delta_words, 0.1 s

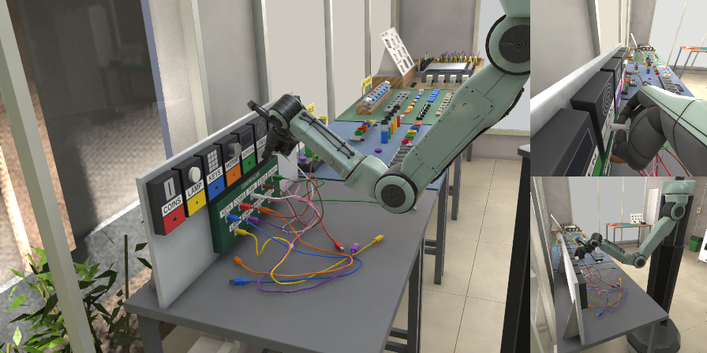R -29 492 1425, -48 83 30, 52 0 85, 0, tips 18 43 127, 25 68 130, 8 54 75, -14 51 67. Base. Camera 1550, -3 36 93, 100 8 0

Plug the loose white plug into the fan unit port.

R left 14 down 1 away 2 ccw 1t508522488i505477485m500500500r500500500 B500500500
